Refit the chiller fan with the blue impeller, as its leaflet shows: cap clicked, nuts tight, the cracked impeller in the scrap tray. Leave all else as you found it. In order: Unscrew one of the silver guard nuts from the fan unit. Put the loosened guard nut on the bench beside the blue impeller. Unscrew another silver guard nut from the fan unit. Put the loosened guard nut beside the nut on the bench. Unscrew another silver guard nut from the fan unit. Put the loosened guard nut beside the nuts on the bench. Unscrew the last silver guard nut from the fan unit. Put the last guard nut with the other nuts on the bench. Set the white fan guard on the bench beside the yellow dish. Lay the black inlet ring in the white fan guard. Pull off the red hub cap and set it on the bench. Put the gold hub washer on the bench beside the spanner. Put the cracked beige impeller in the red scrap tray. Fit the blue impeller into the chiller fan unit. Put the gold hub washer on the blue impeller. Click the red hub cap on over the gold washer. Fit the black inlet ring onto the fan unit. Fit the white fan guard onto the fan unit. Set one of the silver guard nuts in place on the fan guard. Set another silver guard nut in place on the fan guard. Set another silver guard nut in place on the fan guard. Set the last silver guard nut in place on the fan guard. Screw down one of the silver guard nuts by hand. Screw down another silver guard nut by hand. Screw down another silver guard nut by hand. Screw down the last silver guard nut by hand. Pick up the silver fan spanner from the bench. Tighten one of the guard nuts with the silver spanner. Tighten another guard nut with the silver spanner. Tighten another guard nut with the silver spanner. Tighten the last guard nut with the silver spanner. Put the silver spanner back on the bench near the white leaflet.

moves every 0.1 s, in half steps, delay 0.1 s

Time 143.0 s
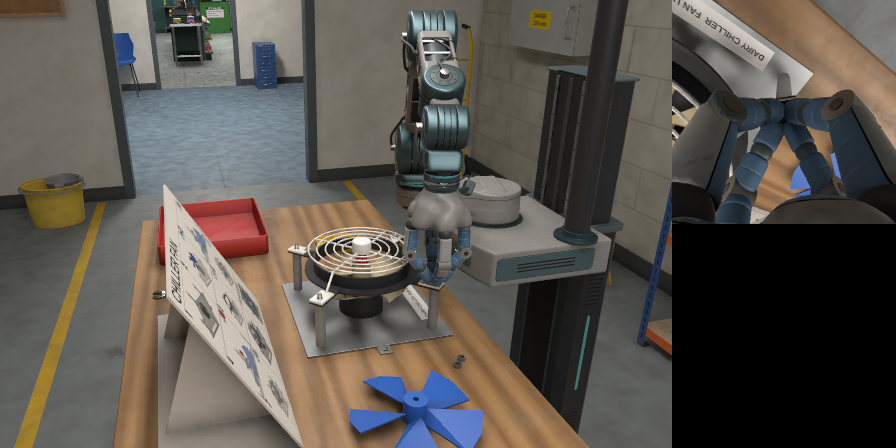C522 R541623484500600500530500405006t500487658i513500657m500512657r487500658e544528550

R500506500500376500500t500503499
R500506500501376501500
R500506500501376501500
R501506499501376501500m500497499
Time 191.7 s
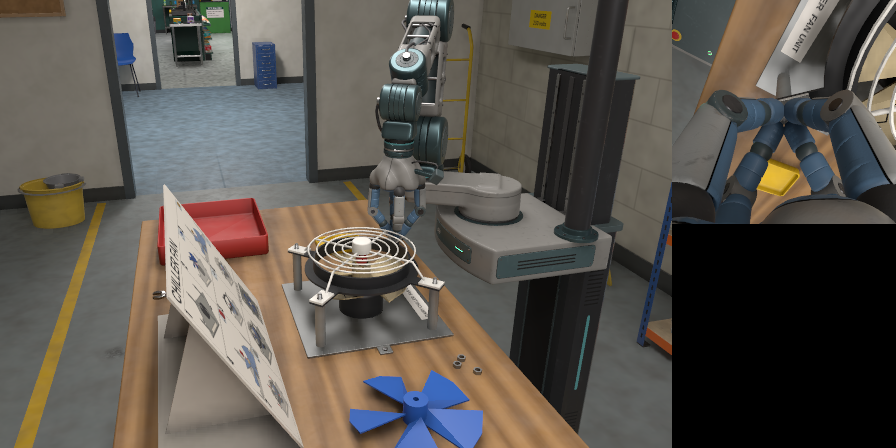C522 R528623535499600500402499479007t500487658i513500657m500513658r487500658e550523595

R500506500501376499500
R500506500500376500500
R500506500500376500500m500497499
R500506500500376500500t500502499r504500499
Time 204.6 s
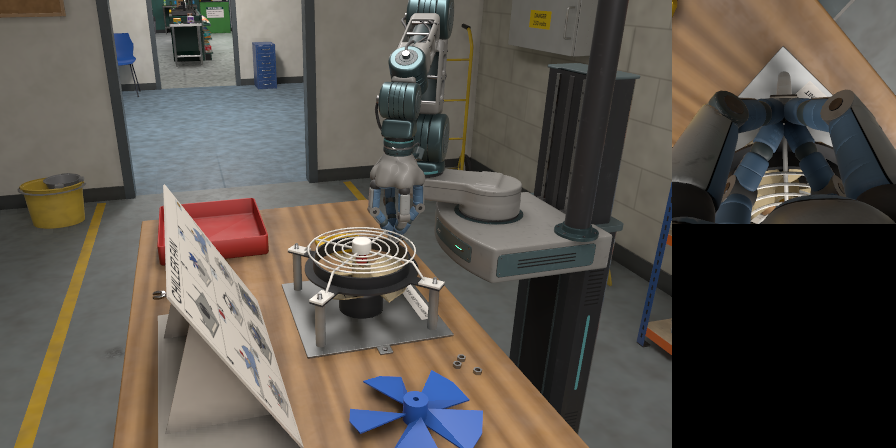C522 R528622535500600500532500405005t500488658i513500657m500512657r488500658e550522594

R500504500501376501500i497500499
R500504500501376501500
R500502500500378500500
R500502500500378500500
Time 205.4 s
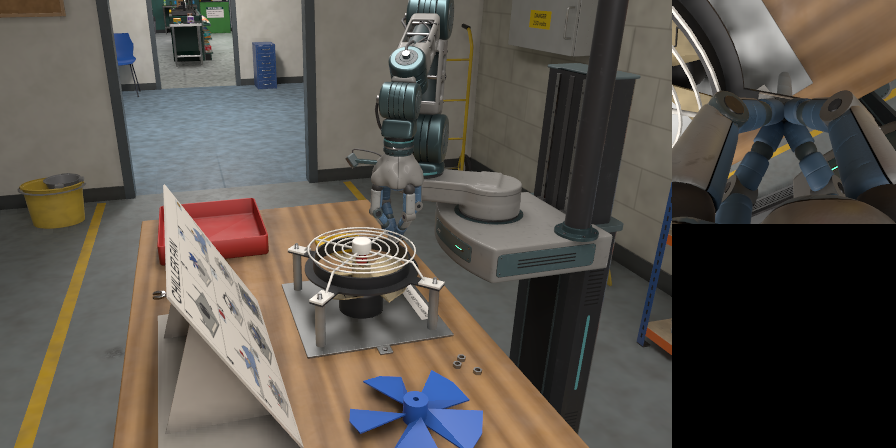C522 R528622535500600500585500552005t500488658i513500658m500512658r488500658e550522594

R500502500500452500500
hold
R500502500500496500500
Rt500501500r502500499
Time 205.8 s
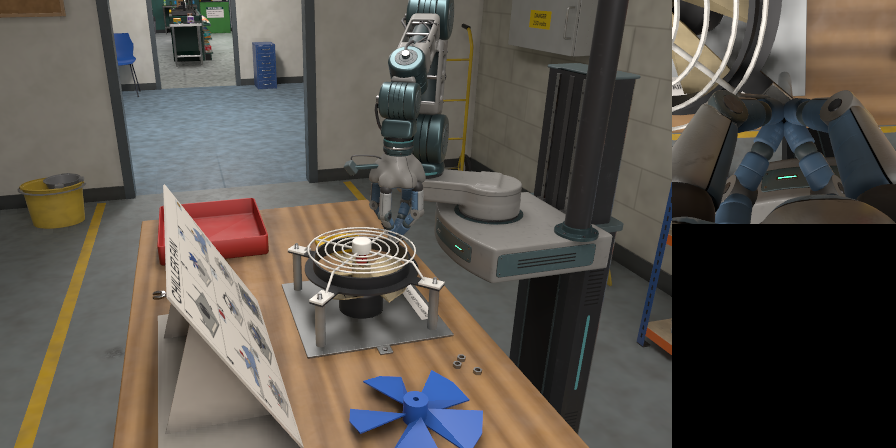C522 R528622535500600500555500583005t500488657i512500658m500512658r488500657e550522594

Rt500501500
R500502500500508500500t500501500
R500492500500548500500t500501500
R500482500500592500500
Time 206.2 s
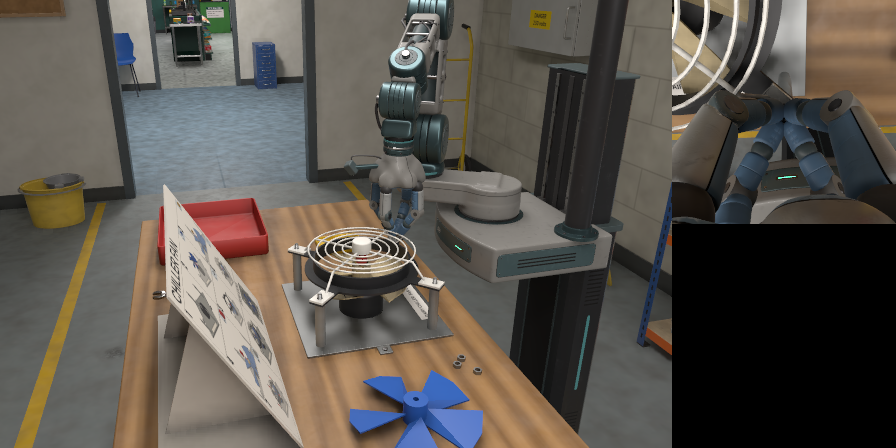C522 R528622535500600500560500580005t500488658i512500658m500512658r488500658e550522595

R500486500500614500500i498500499m500499500r501500499
R500494500500618500500i499500500m500499500
R500500500500618500500i500500499m500500499r501500500
R500500500500618500500i500500499m500500499r501500500
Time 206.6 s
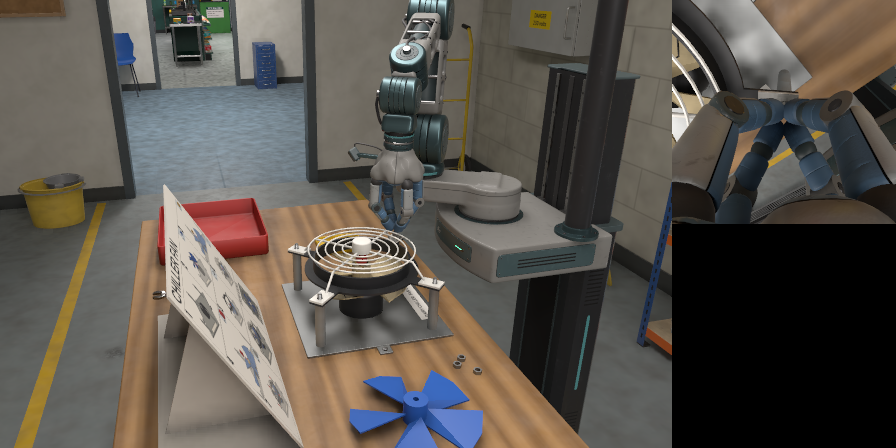C522 R528619535499600500599501511005t500488658i512500658m500512658r487500657e551522596

R500500500500616500500t500500499i499500500e500494494
R500500500500616500500i499500500m500499500
R501500501499618499500m500499500
R500500497499618499500
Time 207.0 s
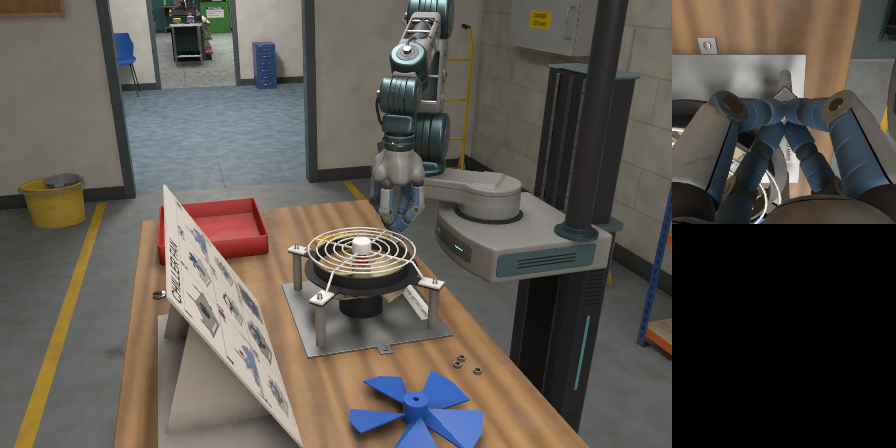C522 R528619535499600500573501431006t500487657i513500658m500513657r487500658e551522595

R500500500500618500500
R500500503500618500500
R500500500499618499500
R499500499499618499500
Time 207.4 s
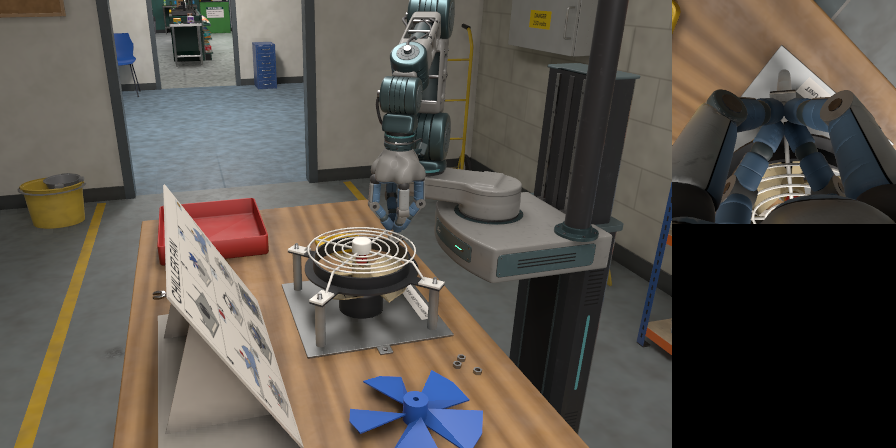C522 R528619535500600500494500400006t500487657i513500658m500513658r487500658e551522595

R500500500500618500500
R500500500500618500500
R500500500500616500500
R500502500500616500500
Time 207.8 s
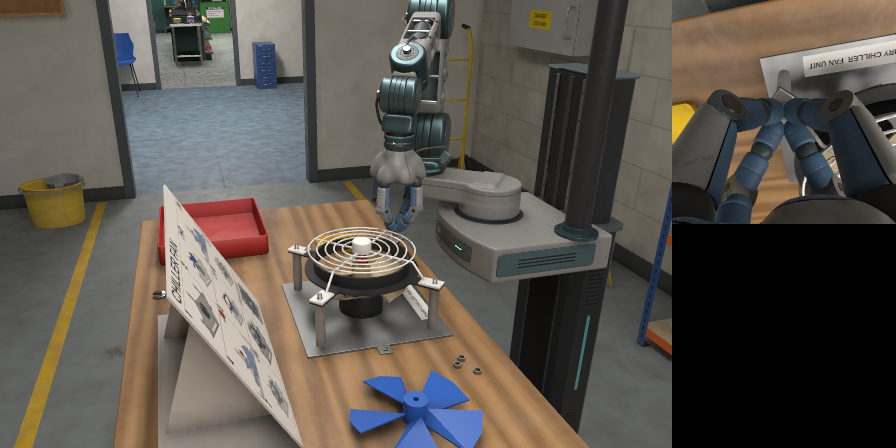C522 R528619535500600500427500432006t500487657i513500658m500513658r487500658e551522595

R500510500500618500500
R500518500499620501500
R500516500499620501500e507500493
R501506501499620501500
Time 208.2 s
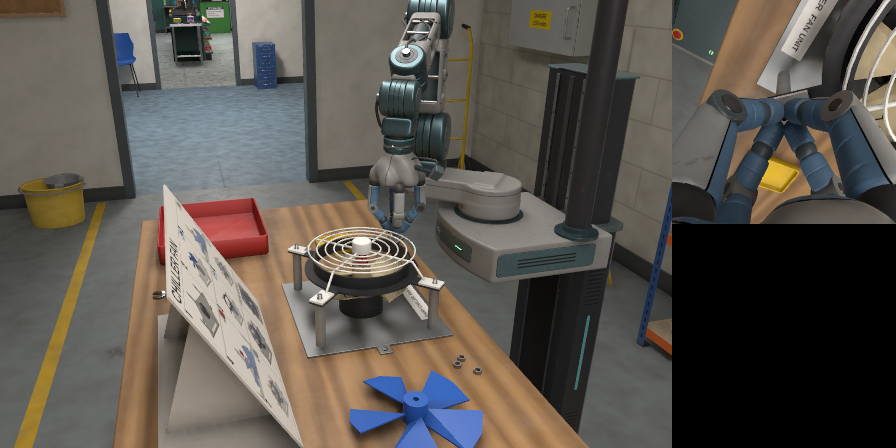C522 R528622535499600501403499523006t500487657i513500658m500513658r487500658e551522594

R501502501499620499500t500501500
R499504499499612499500
R500502500500570500500
R501502501499518501500
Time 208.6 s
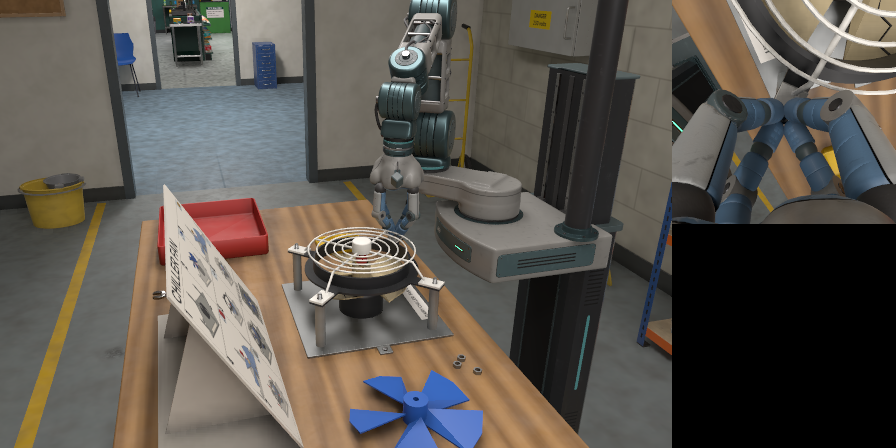C522 R528622535500600500445500583007t500487658i513500658m500513658r487500658e551522593

R500502500500454500500i498500499
R500502500500404500500m500498500
R500502500501382499500r502500499
R500502500501376499500i498500499
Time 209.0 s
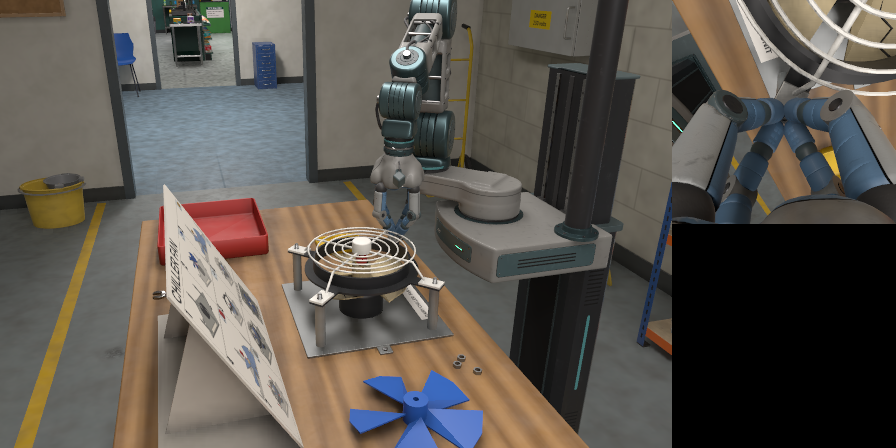C522 R528622535499600500420500561006t500487658i513500658m500513658r487500658e551522594

R500502500500374500500t500502500m500498499
R500502500500376500500
R500502500500376500500
R500502500501376499500i497500499m500497499
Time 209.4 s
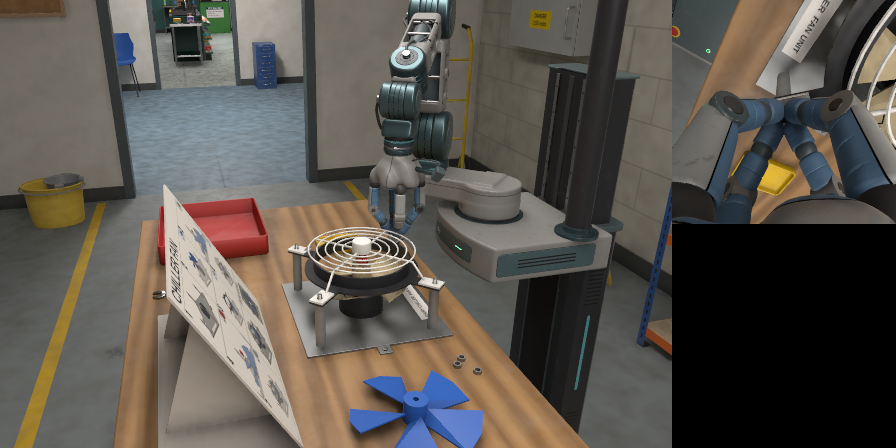C522 R528622535500600500401500487006t500488658i513500658m500513658r487500658e551522594

R500502500501376501500t500502499r503500499
R500504500501376501500m500497498r503500498
R500504500500376500500
R500502500501376499500t500501498
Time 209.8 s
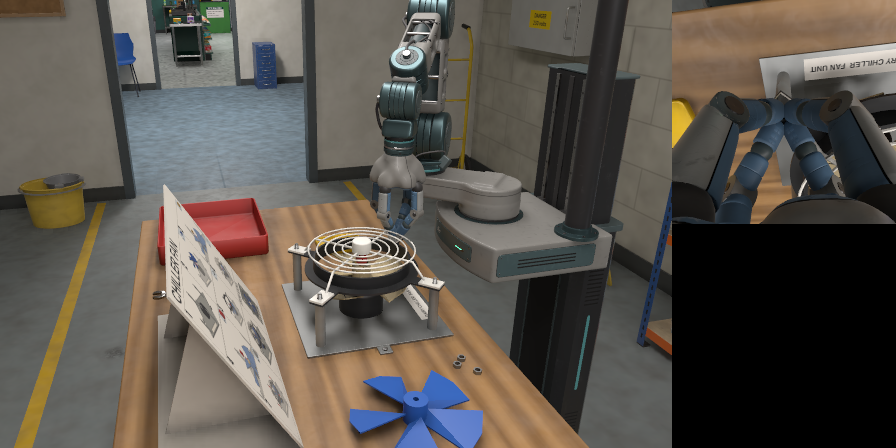C522 R528622535499600500449500414005t500488658i512500658m500513658r487500658e550522594

R500502500501374501500
R500502500501376501500m500497499r503500499
R500502500500376500500t500502499
R500502500501376499500
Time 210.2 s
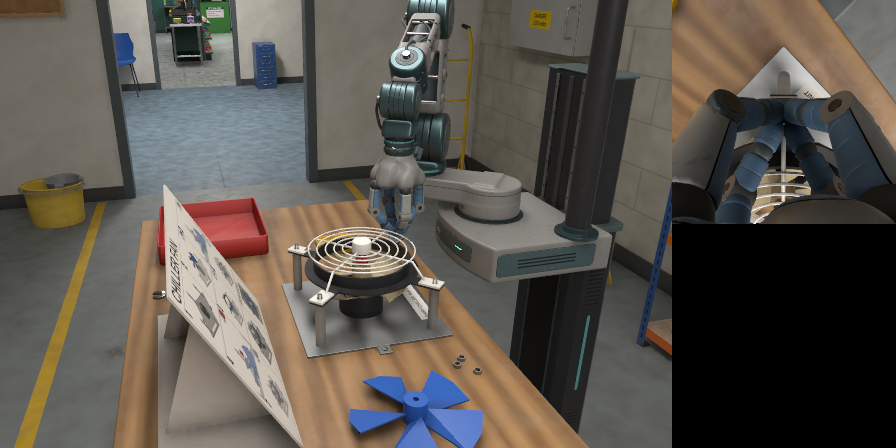C522 R528622535500600500545500411006t500488657i512500658m500512657r488500657e550522594

R500502500501376501500t500502500
R500502500501376501500r503500499
R500502500500376500500
R500502500500384500500m500497499
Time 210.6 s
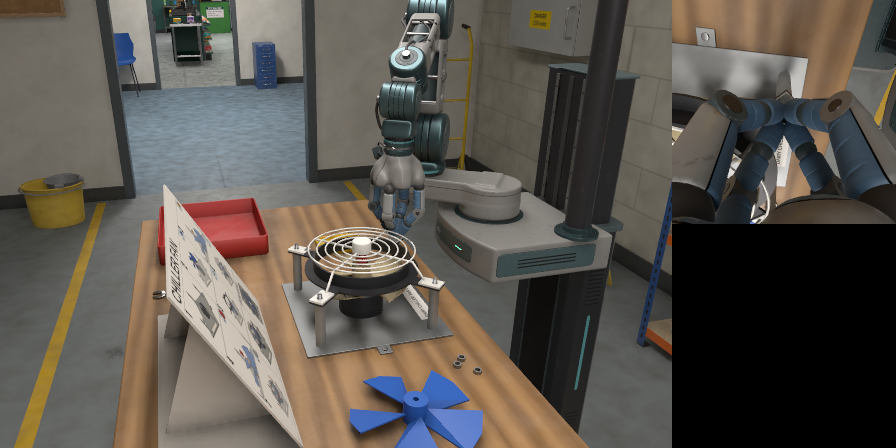C522 R528622535500600500595500469005t500488657i512500658m500512658r488500657e550522594

R500502500500424500500
hold
Ri497500498
hold
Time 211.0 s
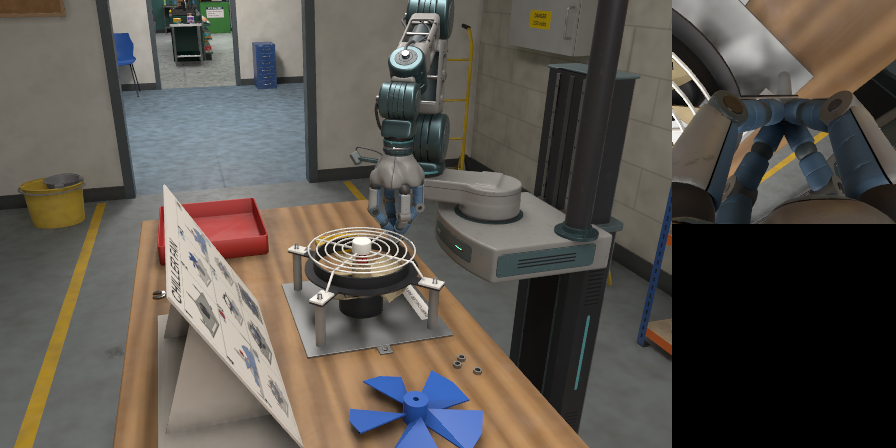C522 R528622535500600500597500523005t500488657i512500657m500512658r488500658e550522594

hold
R500496500t500495500i504500499m500503499r496500499
R500490500t500494500i505500499m500504499r495500499
R500490500t500494500i506500500m500505499r495500499
R500498500500498500500t500497500m500504500r496500500
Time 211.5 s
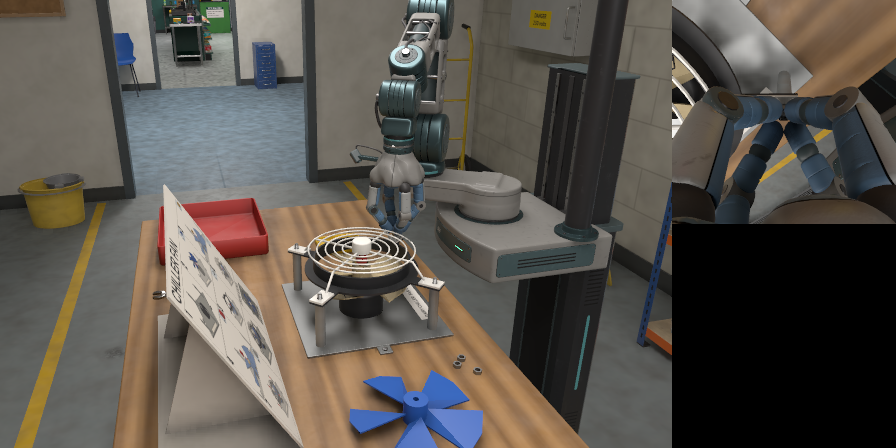C522 R528620535500600500597500524013t500483657i516500656m500515657r484500657e550522595

R500510500i502500501r498500501
R500516500
R500512500
hold
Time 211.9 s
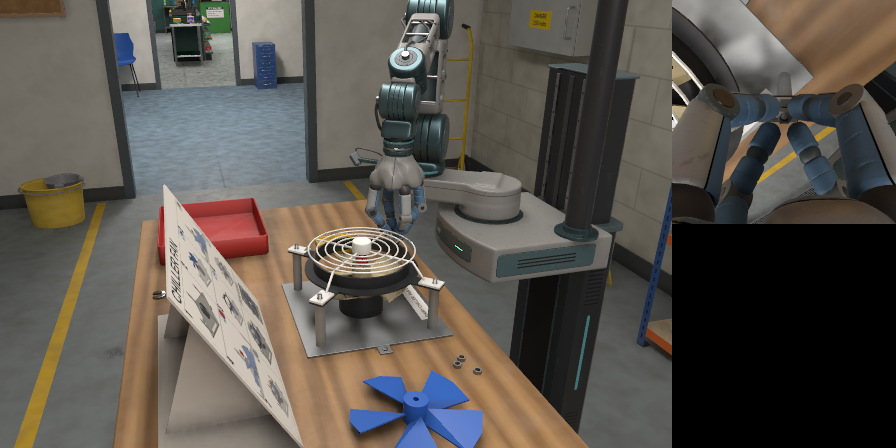C522 R528623535500600500597500524017t500482657i518500657m500518657r482500657e550522594

hold
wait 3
R500504500
hold
hold
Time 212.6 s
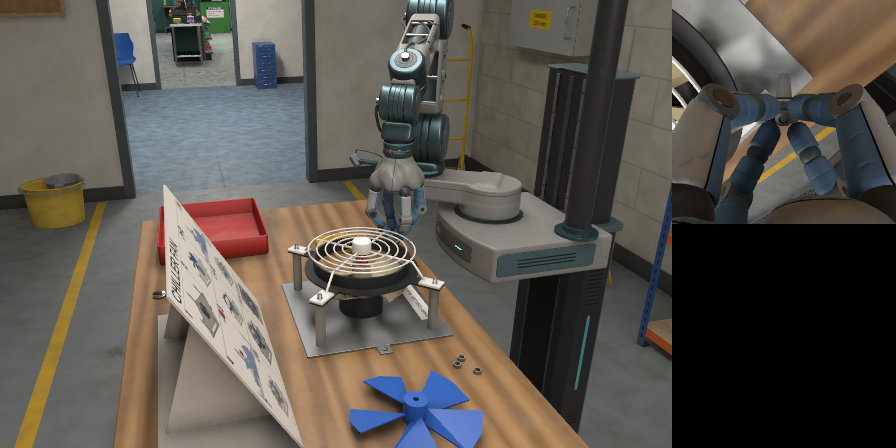C522 R528623535500600500597500524017t500482657i518500657m500518657r482500658e550522594

hold
Rt500505500i495500500m500496500r505500500
hold
Rt500505500i495500500r505500500
Rt500501499i498500499m500499499r502500499
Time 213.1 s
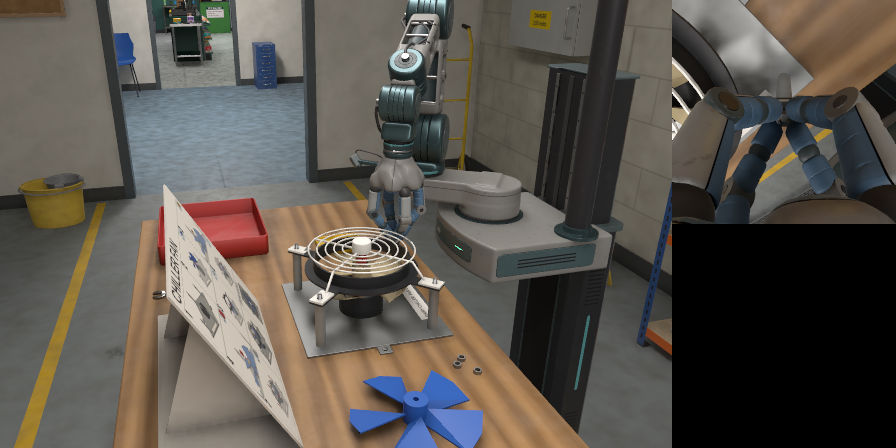C522 R528623535500600500597500524011t500485658i515500658m500516657r485500658e550522593

R500502500t500503497i494500496m500495497r506500496
Rt500505497i492500495m500493496r508500495
hold
Ri493500497r507500497
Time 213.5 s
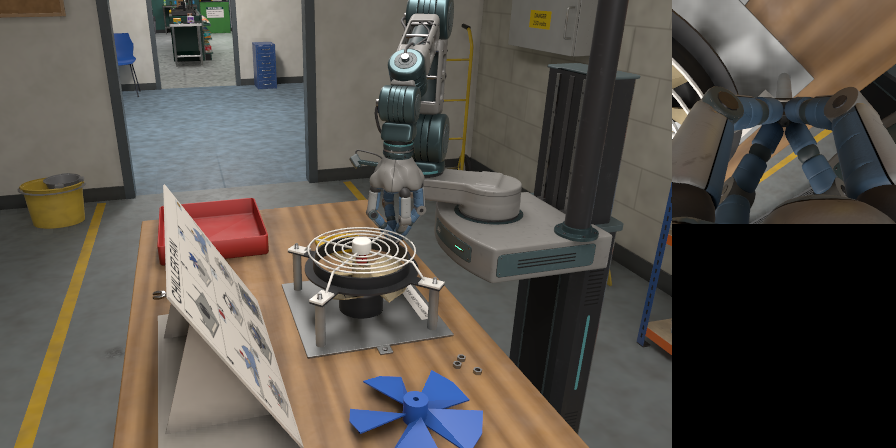C522 R528623535500600500597500524010t500486657i514500657m500515657r486500657e550522593

Rt500504498
hold
hold
R500498500
hold
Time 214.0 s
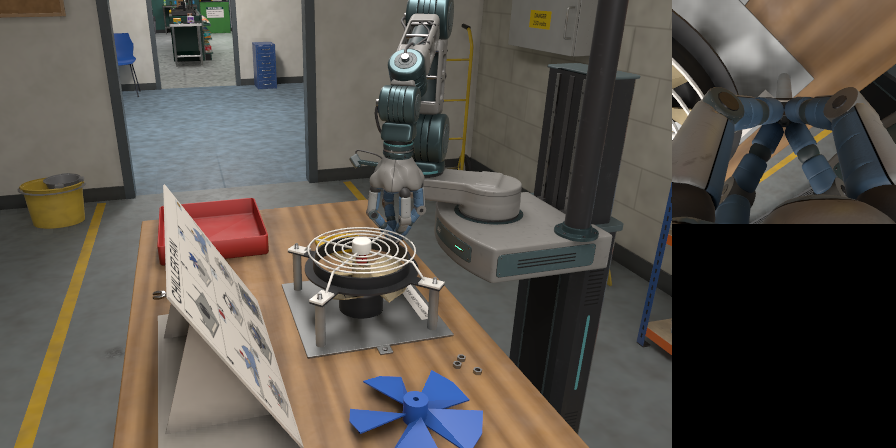C522 R528623535500600500597500524010t500486657i515500657m500515657r486500657e550522593

R500492500
R500488500
R501486501
R501486501
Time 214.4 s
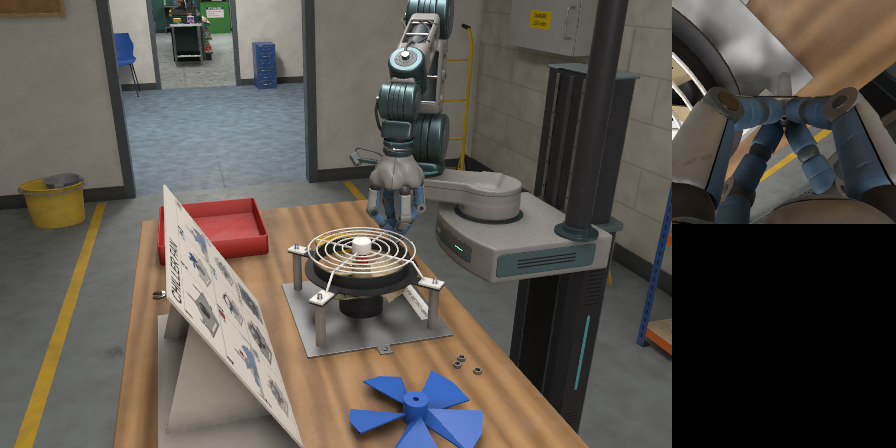C522 R528622535500600500597500524010t500486657i515500657m500515657r486500657e550522595

R500486500
R500484497
R501474493
R506464486
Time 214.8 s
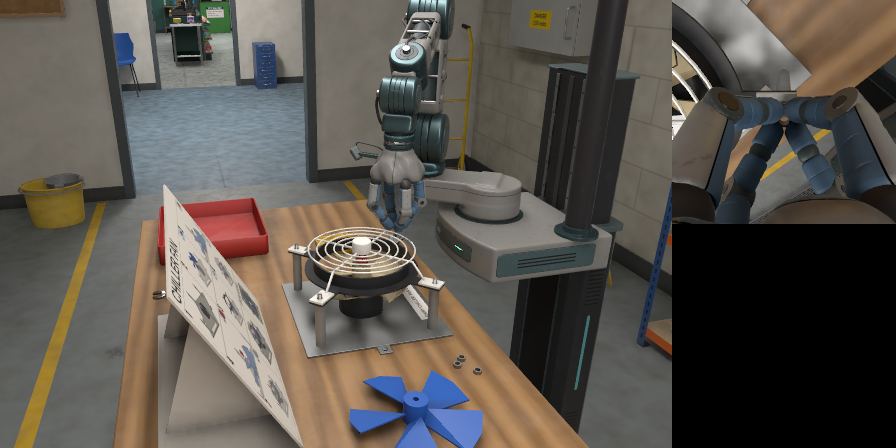C522 R528619535500600500597500524010t500486657i515500657m500515657r486500657e551522596

R516454459
R525452431
R533464403
R540480387
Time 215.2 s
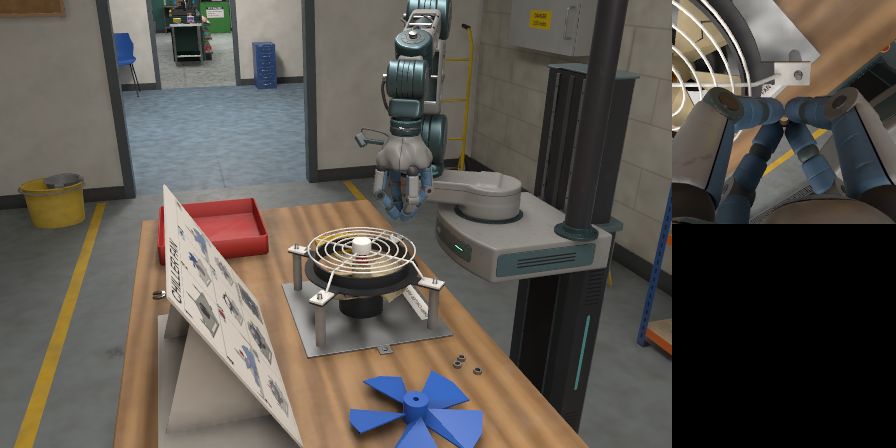C522 R532609527500600500597500524010t500486657i515500657m500515657r486500657e549522593

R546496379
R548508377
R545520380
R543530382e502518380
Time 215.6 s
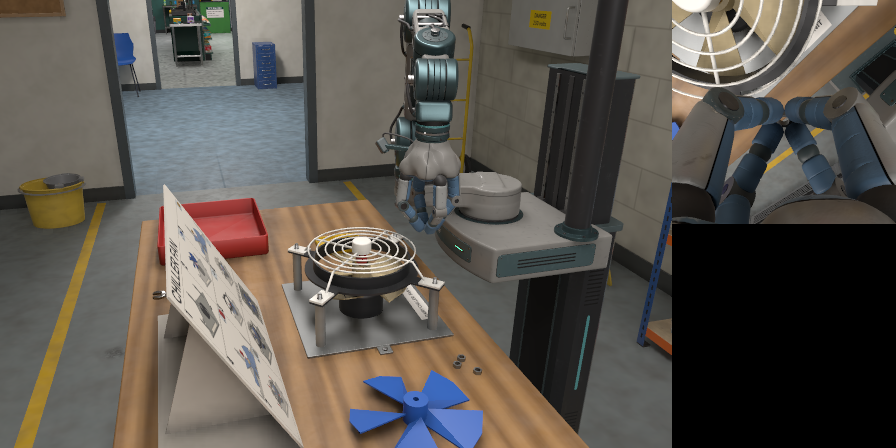C522 R542608498500600501597500524010t500486657i515500657m500515657r486500657e545522564

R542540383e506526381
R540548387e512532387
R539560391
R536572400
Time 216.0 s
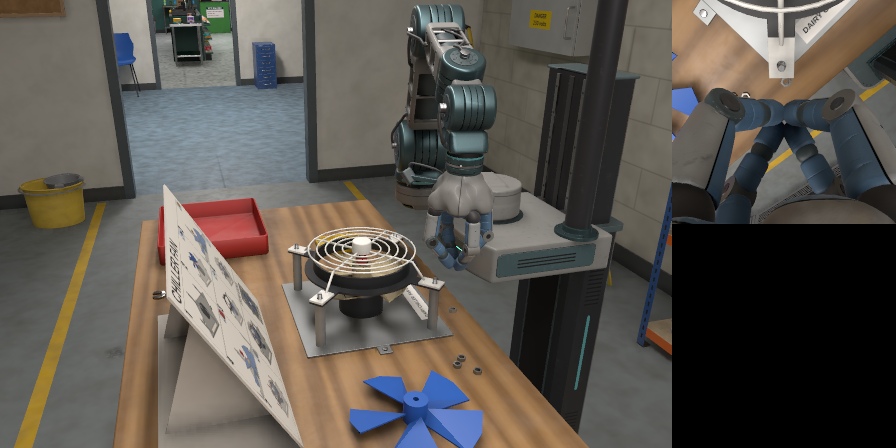C522 R550615477500600501597500524005t500488656i511500656m500512655r489500656e547527544

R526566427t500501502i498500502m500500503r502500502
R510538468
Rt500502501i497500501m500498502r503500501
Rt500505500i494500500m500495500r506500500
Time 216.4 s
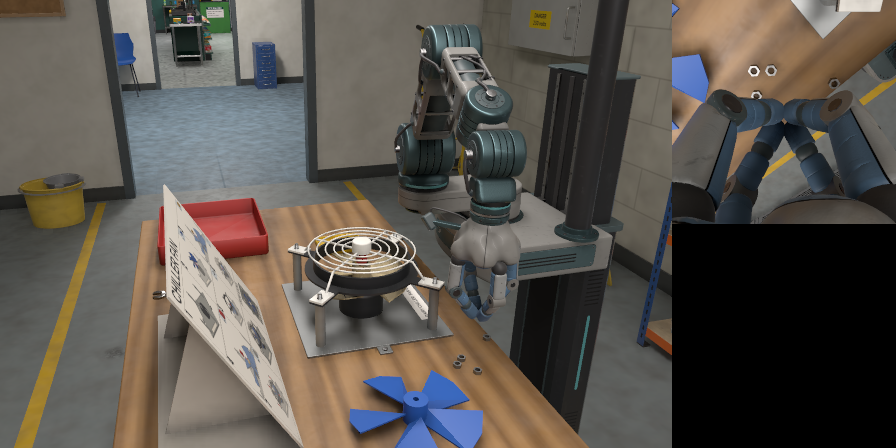C522 R556628461500600501597500524006t500488658i512500658m500513658r488500658e550534527

Rt500506500i494500499m500493499r506500499
R500500500500500500500t500502500i499500499m500498499r501500499
R510504516t500491499i509500498m500508499r490500498
R522512537t500490499i509500498m500509498
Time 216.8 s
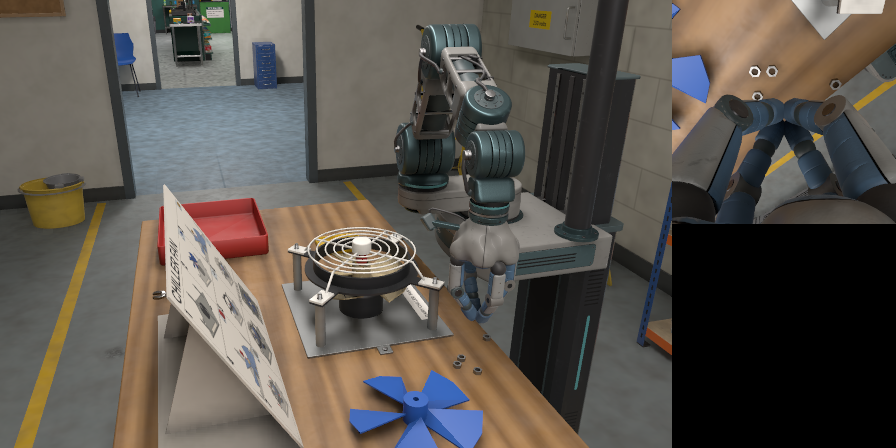C522 R556628462500600500597500524004t500489660i511500660m500512659r489500660e550533527

R535526555t500492499
R538540564t500497499
R531556551
R518568530
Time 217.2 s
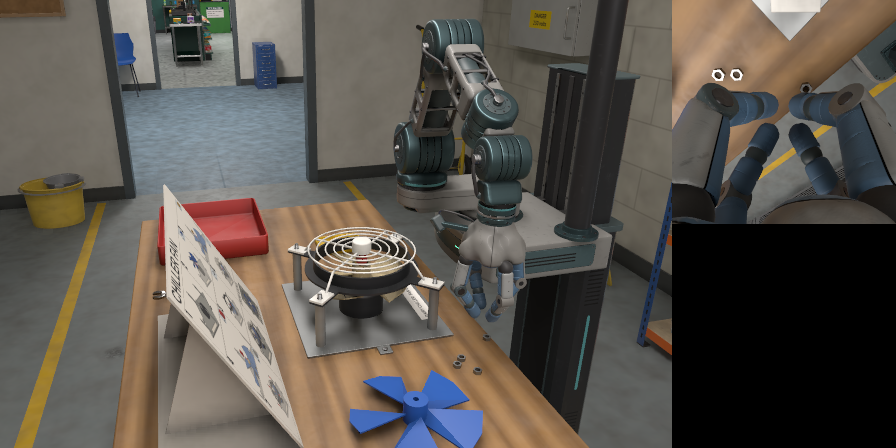C522 R562633472500600500597500524021t500480658i520500658m500520657r480500658e552531533

R507564513
R503548503
R500528500
hold
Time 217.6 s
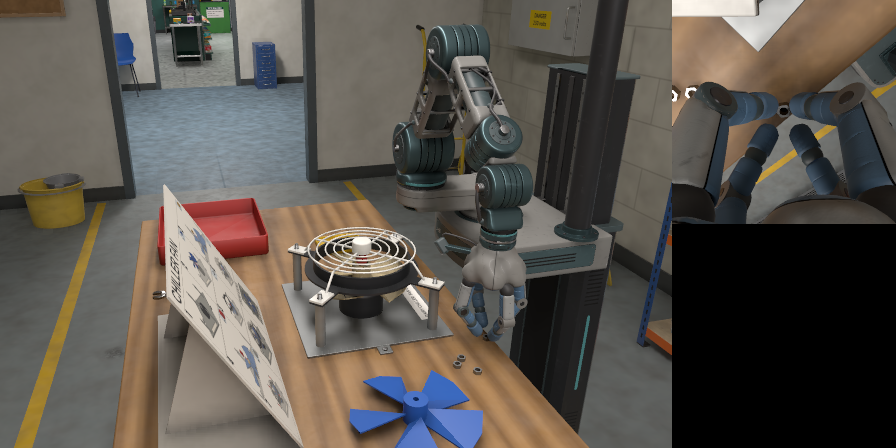C522 R565647476500600500597500524022t500480657i520500658m500521657r479500658e554535529

hold
hold
hold
hold
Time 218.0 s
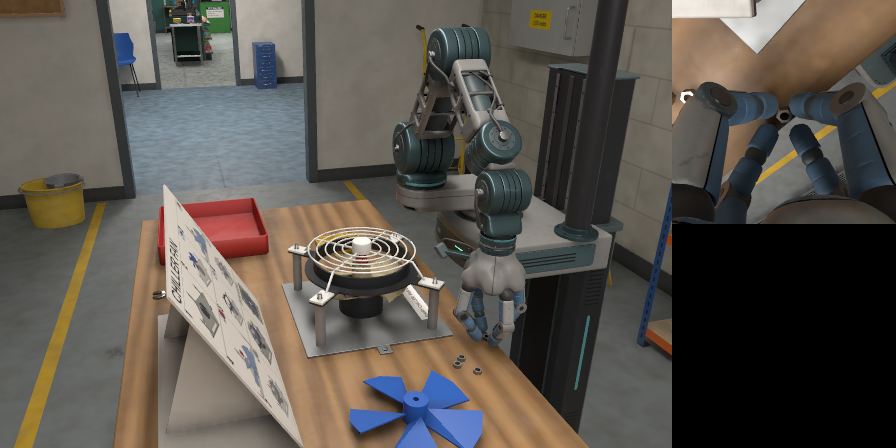C522 R564647476500600500597500524022t500480657i520500658m500521657r479500658e553535529

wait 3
R496498484t500501500i498500499m500499500r502500499
R489498469t500504498i493500497m500494497r507500497
R486500457t500503500i497500500m500497500r503500500
R485500453t500503499i495500498m500495498r505500498
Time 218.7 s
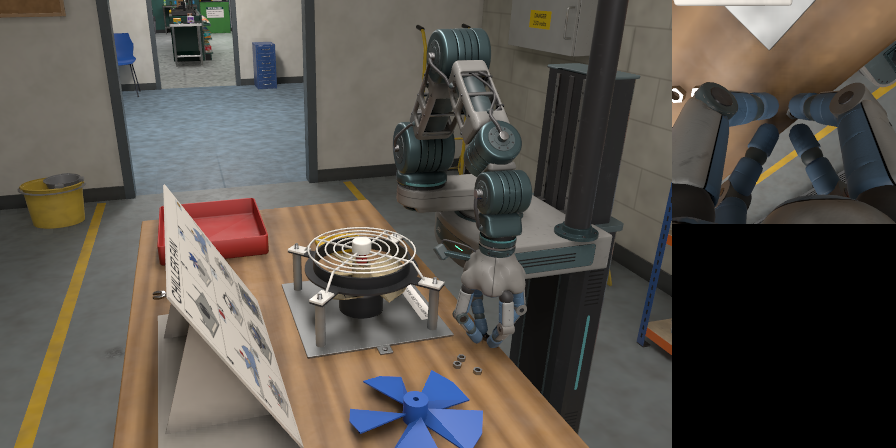C522 R563647472500600500597500524017t500482656i517500656m500518656r482500656e553536525

R483500452t500505498i492500496m500492496r508500496
R483500452t500501500i499500500m500499500r501500500
R485500456t500503499i496500498m500496498r505500498
R489500463t500498501i503500502m500503502r497500502
